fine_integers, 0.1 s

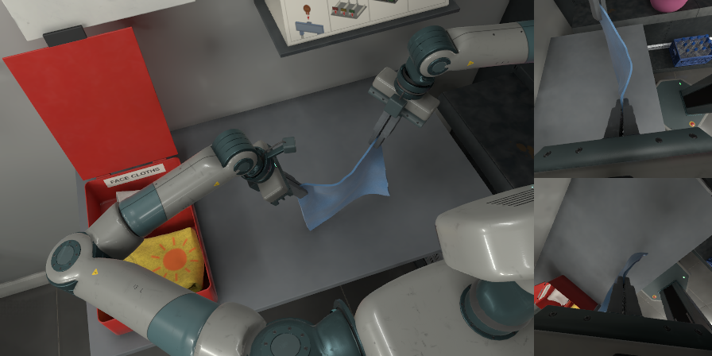R 513 -105 316, 6 23 -97, -82 -55 -18, 3. L 481 87 245, 5 -52 -86, -100 -6 -2, 3. Base. Camera -29 267 1126, 54 -11 -83, -28 -96 -6
51253,-10538,31637,-25732,13533,777,285,48146,8737,24469,19782,-18748,5694,297,0,0,0

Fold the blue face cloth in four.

50506,-10603,30380,-24483,15602,1656,74,48284,9943,25633,20234,-19510,4650,0,3,-14,-5
